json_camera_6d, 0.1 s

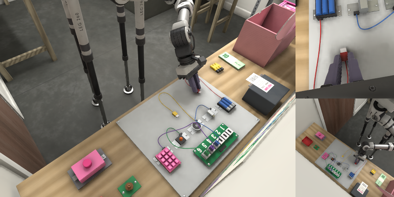R 204 -44 813, 38 82 43, -68 56 -47, 14. Base. Camera 632, 2 -61 -79
{"arm": {"position": [0.204, -0.044, 0.813], "rotation": [0.627, 0.119, -0.770, -0.681, 0.564, -0.467], "gripper": 0.014}, "base": [0.000, 0.000, 0.000]}

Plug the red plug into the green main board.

{"arm": {"position": [0.203, -0.067, 0.784], "rotation": [0.717, 0.130, -0.684, -0.622, 0.562, -0.546], "gripper": 0.000}, "base": [0.000, 0.000, 0.000]}
